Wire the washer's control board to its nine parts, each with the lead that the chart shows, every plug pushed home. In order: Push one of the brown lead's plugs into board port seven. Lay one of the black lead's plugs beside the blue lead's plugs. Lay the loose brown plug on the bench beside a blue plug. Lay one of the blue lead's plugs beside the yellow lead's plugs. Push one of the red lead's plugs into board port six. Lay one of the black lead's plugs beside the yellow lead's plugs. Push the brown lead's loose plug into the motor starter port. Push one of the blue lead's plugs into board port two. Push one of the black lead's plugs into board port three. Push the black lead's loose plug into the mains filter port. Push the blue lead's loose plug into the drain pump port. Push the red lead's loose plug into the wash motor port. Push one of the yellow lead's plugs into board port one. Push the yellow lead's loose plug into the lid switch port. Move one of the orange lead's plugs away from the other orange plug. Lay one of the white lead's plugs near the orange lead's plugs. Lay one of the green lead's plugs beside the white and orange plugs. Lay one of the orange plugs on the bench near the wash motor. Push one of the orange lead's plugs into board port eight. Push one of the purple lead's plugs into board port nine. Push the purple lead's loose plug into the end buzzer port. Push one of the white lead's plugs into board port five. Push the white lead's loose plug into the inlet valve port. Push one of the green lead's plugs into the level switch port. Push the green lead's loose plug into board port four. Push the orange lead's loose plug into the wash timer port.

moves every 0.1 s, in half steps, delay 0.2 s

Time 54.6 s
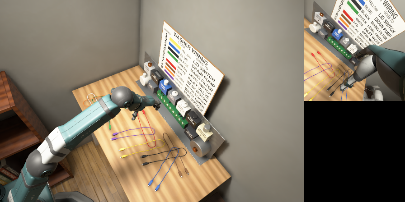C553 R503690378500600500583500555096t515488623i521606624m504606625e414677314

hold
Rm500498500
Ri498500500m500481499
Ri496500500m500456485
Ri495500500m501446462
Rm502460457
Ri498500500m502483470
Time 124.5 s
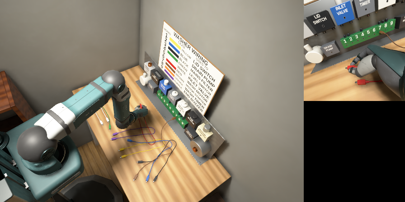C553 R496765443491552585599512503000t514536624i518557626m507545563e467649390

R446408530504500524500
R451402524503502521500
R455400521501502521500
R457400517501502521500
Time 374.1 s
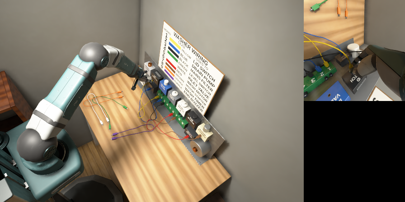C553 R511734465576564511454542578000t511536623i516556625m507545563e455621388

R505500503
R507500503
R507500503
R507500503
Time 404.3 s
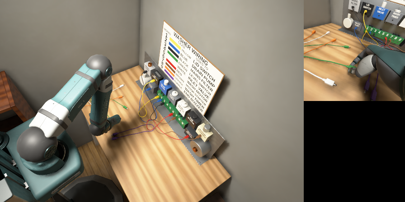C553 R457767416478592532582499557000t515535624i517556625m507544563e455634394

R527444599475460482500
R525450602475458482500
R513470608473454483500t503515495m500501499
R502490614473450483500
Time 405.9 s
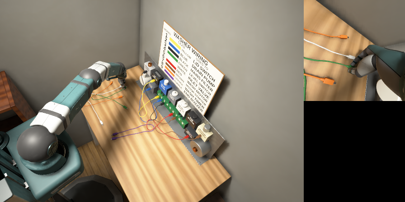C553 R469775485521594472491530595000t516535624i517556625m507545562e441667403

Rt501504499i500496499
R502500501500500500500t500499500i500501500
Rt500497500i500503500
Rt500495500i500505500
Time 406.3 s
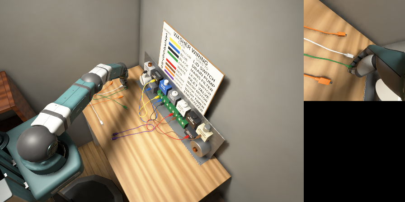C553 R471776486521594472491530595002t516534624i517558626m507545562e442672401

Rt500494500i499507500m500499505
Rt500497500i499505500m500499504
Rm500498508
R500496500t499497500i499503500m499500505
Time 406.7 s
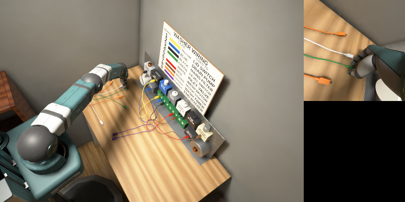C553 R471776486521594472491530595010t516529624i516564626m507544565e442672401

R501478498m499500503
R499456497m500500502
R494430493504496497500t500499500m500500502
R488418483509492495500m500500502
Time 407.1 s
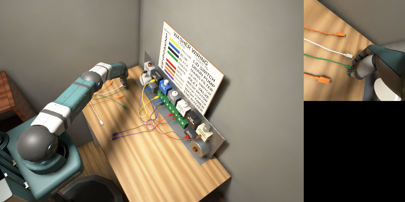C553 R471771486521594473491530595014t515526624i515567626m506543571e442666402

R478428463519486489500m500500502
R467446443526480483500m500500502
R460460430530476479500
R453470421532474475500m500501501
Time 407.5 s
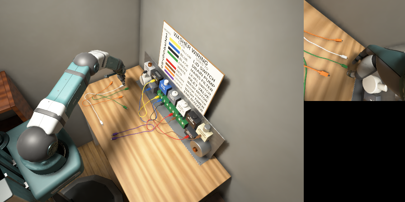C553 R468758481529594484486521597014t515526624i515568626m506543573e441644402

R455482421532476475500
R469506444522484482500
R485526471511492490500
R496524489
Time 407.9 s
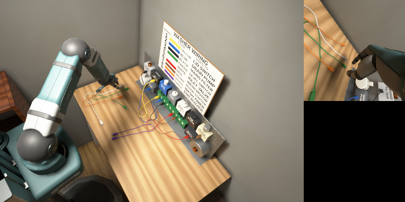C553 R459752467546588514470501595015t515526624i515568626m506544574e437624398

hold
hold
hold
hold
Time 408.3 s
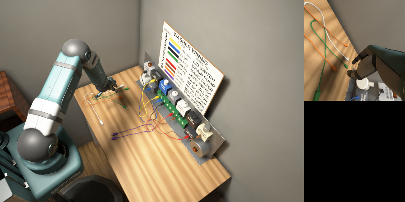C553 R458755465547587516469500595015t515526624i515568626m506544574e437626399

hold
hold
R490508517502494496500t500498500i500501499
R480518537504486491500t500496500i500504499
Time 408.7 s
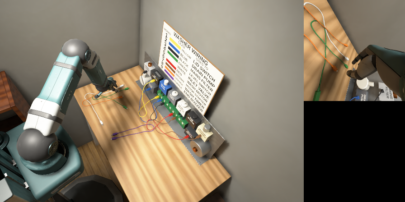C553 R458755465547587515469500595015t515526624i515568626m506544574e437626399

R470528559507480486500
R462534573510476483500
R455538581511474481500
R452540583511474481500
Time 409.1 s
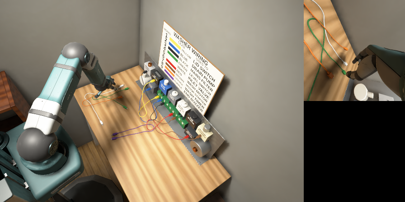C553 R453760477552581525457499590020t515522624i515571625m506544574e433635403

R454540580511476481500
R458542571510480483500
R471546548508486488500
R482550525
